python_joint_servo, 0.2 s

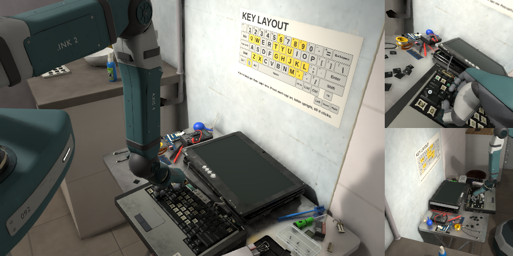R joints -59 75 110 -40 27, 275 413 28, -22 17 -96, 79 61 -7, 15, tips 17 26 107, 17 68 108, 7 43 74. Torso joints 753. Base. Camera 387 -313 695, -4 86 -51, 100 5 0
arm.servo_j([-1.030, 1.306, 1.912, -0.700, 0.469])
arm.gripper.move(0.015)
arm.move_thumb(0.017, 0.026, 0.107)
arm.move_index(0.017, 0.068, 0.108)
arm.move_middle(0.007, 0.043, 0.074)
torso.move(0.753)
base.move(0.000, 0.000, 0.000)

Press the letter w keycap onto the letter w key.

arm.servo_j([-1.033, 1.310, 1.908, -0.699, 0.470])
arm.move_middle(0.007, 0.043, 0.075)
